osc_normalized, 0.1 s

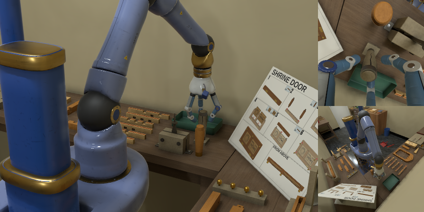R 510 -96 100, 3 -3 -100, 0 100 -3, 49, tips 0 -32 147, 26 16 146, -30 17 147. Base. Camera -808 -655 723, 81 45 -38, 49 -87 1

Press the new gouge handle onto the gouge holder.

[0.000, 0.000, 0.031, 0.000, 0.000, 0.000, 0.31, 0.000, 0.000, 0.000, 0.006, 0.003, 0.006, 0.000, 0.000, 0.000, 0.000, 0.000, 0.000]
